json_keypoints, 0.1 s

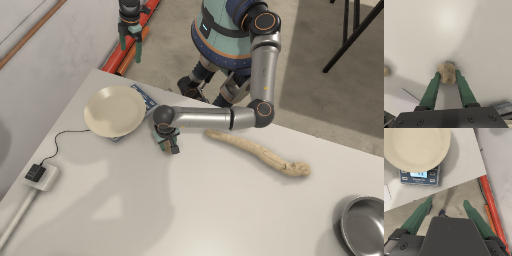R 467 -13 136, 21 7 -98, 34 -94 1, 80. L 475 365 17, -1 0 -100, 100 4 -1, 36. Camera 569 679 835, -23 -38 -90, -90 44 4
{"right": {"points": [442.0, -20.8, 252.7, 449.7, 34.2, 135.2, 483.5, -59.9, 135.9]}, "left": {"points": [475.5, 364.4, 136.5, 502.8, 365.8, 16.3, 446.3, 363.8, 16.7]}}

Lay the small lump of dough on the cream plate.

{"right": {"points": [442.0, -20.9, 252.7, 449.8, 34.1, 135.2, 483.5, -60.0, 135.9]}, "left": {"points": [475.5, 364.5, 136.4, 500.0, 365.8, 16.2, 449.2, 363.9, 16.6]}}
